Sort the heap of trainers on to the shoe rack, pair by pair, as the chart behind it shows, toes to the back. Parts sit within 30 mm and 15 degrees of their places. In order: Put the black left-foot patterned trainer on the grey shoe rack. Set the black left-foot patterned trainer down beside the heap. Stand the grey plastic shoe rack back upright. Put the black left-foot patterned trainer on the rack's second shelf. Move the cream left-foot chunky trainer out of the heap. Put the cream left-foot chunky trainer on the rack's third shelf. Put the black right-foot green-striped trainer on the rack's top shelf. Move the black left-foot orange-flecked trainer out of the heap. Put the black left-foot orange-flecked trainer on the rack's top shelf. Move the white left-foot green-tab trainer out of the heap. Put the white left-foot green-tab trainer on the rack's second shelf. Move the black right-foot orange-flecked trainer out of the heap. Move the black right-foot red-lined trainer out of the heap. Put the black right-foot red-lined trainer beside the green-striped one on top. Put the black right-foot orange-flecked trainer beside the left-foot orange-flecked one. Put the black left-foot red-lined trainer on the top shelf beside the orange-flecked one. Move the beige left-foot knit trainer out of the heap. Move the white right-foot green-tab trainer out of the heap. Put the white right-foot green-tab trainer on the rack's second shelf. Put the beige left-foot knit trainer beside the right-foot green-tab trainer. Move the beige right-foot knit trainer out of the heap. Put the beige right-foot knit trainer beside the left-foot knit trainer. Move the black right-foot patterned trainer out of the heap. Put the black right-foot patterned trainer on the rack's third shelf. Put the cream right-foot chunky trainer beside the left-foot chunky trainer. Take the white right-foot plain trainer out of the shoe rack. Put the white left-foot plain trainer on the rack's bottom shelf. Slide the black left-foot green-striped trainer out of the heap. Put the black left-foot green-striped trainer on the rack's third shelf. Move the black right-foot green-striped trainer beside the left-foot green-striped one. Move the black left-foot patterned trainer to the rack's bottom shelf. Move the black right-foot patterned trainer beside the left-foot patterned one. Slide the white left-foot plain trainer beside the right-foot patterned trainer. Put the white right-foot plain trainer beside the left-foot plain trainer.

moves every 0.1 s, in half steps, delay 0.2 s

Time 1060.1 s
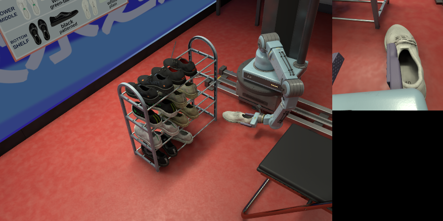C542 R605871635418514555552481583072e656785589

R531502517
hold
hold
hold
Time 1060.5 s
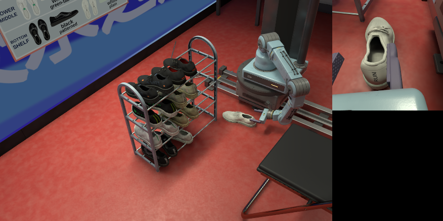C542 R616872640418515556552479583072e660785590

R492520509
R484540518
R480548525
R479546524
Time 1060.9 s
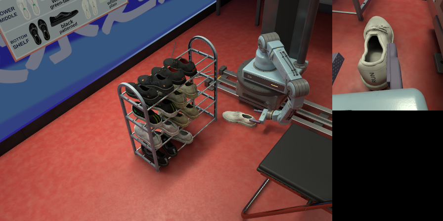C542 R615874641418515556553479582072e659787590

R482540521
R484532518
R486528517
R486526514499500499493
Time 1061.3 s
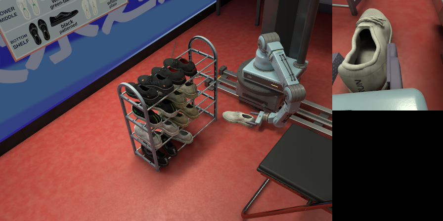C542 R611884646418515556553479582072e657799593

R489518506
R492508497500500500481
R493504496
R496504496503500500490
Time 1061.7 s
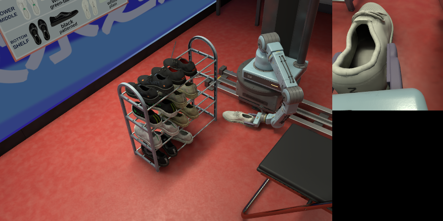C542 R609888648419516556553480583065e655802594

R497504497503500500490
R499500499503500503490
R500486500501500504490
R501466501496500507490
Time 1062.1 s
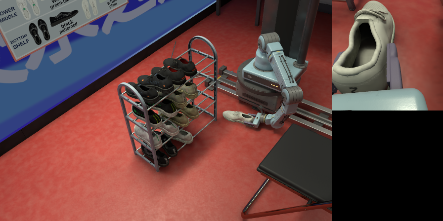C542 R608888647419517556552480583061e655802593

R503448500489500514490
R503440497483500517490
R506444497483500517490
R504452499484500516490e514466494
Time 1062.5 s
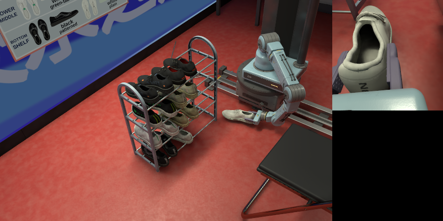C542 R608879647417514554554490584055e658795592

R501472499e506482497
R501490499499500504500e500498500
hold
hold
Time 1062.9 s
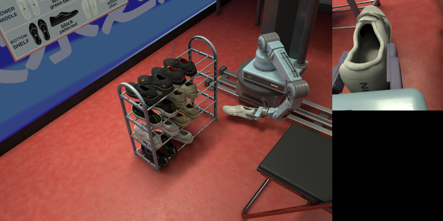C542 R609872647416513553554500584054e659790591

R500502477503502500500
R498504451504504499500
R479502425507506499500
R453502411508506497500
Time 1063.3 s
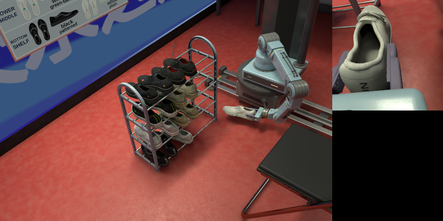C542 R609873641417512555555498583054e658789590

R433500405510508496500
R421500407511508494500
R412498412511506494500
R409498418511506497500
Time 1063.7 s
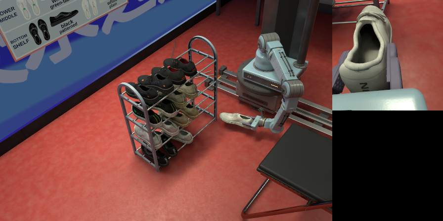C542 R596873622421511561560490579054e648787589

R405498420511506497500
R404498421510506496500
R405498422510506496500
R408498428510506496500
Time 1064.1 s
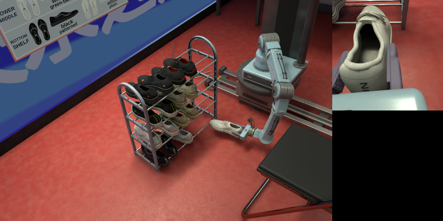C542 R576872605425509566563481575054e635791589

R418500458507504499500
R425502487506502500500
R429504514503500500500
R436504530
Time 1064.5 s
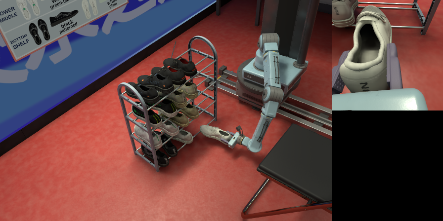C542 R558872595428507569566476571054e624800593

R443504534e456500510
R451504530
R472502517
R492500506
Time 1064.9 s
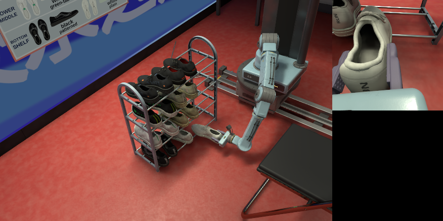C542 R545873601428507569566475571054e614801595

hold
hold
R493500490
R484500479501500501500
R483500475503498503500
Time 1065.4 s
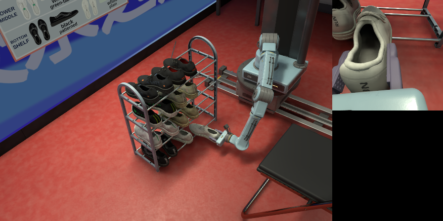C542 R544873602428507569565475572054e613801596

R486500475
R490500484
hold
hold
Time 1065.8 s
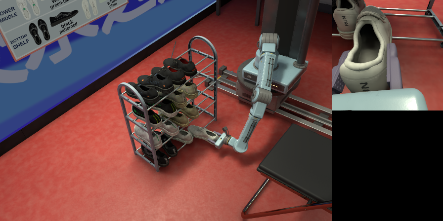C542 R541873597427505569566475571054e612806598

hold
R493500496
R486502489
R482504487501498501500
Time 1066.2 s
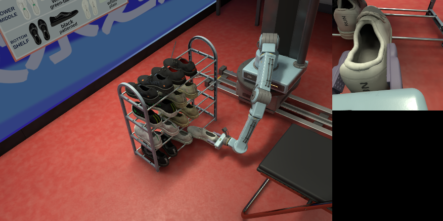C542 R540873596427505568565475572054e611807599

R484502487
R491500492
hold
hold
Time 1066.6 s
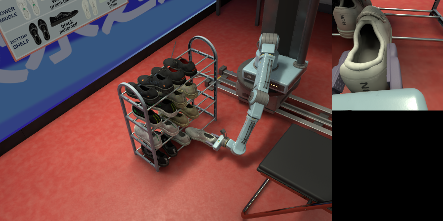C542 R537874594427505568565475572054e609811601

hold
R494496520500504503500
R486492540500508503500
R477492548501510501500
R472494548501510501500
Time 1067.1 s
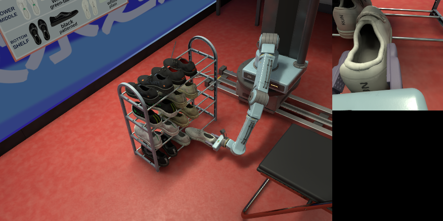C542 R537874595427504569566475571054e609810601

R465496544501506501500
R460496540501504501500
R460498540503504503500
R460498540
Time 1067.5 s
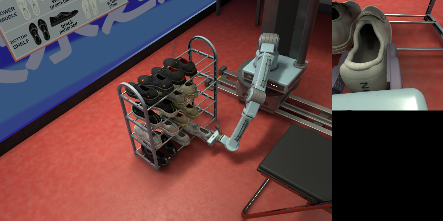C542 R529873606432504573570475566054e602807602

R460498540500502503500
R458496540500504503500
R458498540503504503500
R460500540503504503500
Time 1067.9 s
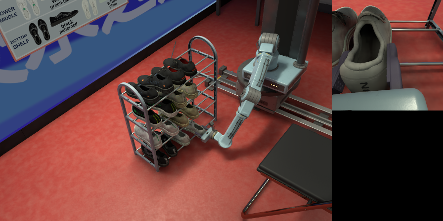C542 R522872614434502575572476565054e598807605

R465500535
R470506530
R482518518500502500500
R493526507497502497516
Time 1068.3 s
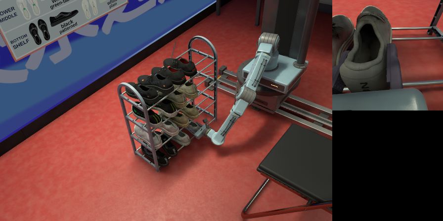C542 R513872622436501577574476562054e591809609

R499516499
R500506500
hold
hold
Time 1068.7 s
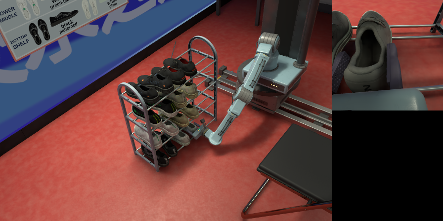C542 R511876625437503577575476562070e589813613

R503500503
R504498504
R504498501
hold
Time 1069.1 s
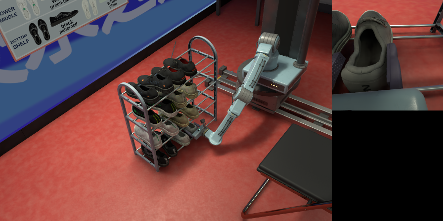C542 R511876625437503577575476562070e589812612

hold
hold
R513500484
R528498466
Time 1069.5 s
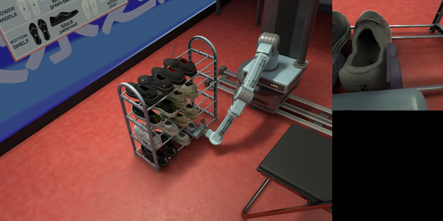C542 R511876625437503577575476562070e589812612

R542498449
R551494443
R559478449
R569460459e547436448
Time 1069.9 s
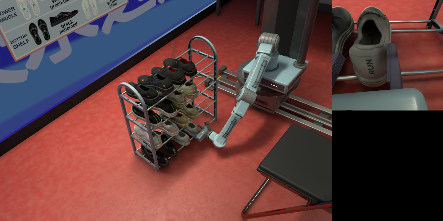C542 R520876616436503577574476562070e595813609

R576442469
R581430476
R583422479
R583424481
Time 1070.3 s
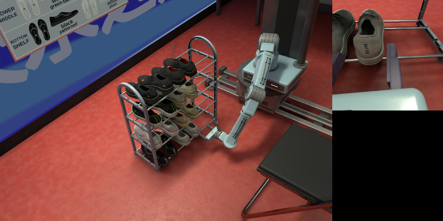C542 R533866609436503577574476562070e603802600

R581426481
R574432483
R558446487
R544460490
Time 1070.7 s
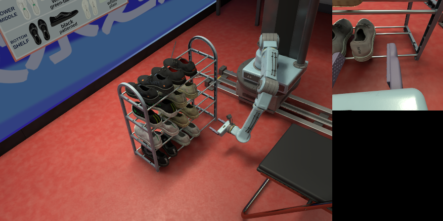C542 R553849604436503577574476563070e620777589

R523478494
hold
hold
R500500500
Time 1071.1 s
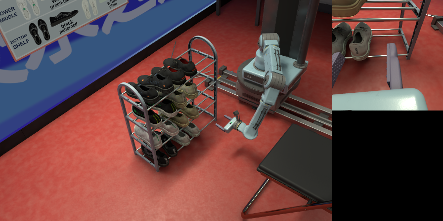C542 R559843603436503577574476562070e624771588

hold
hold
hold
hold
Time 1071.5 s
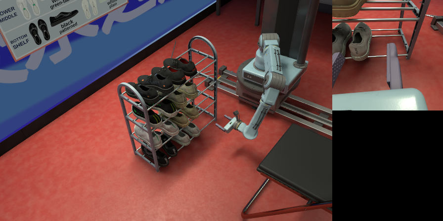C542 R559843603437503577574476562070e624771588

hold
hold
hold
hold
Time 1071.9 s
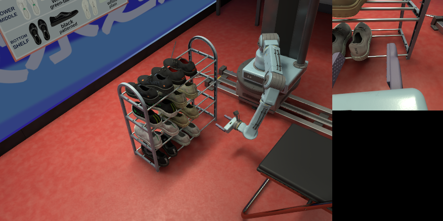C542 R559843603437503577574476562070e624771588

done
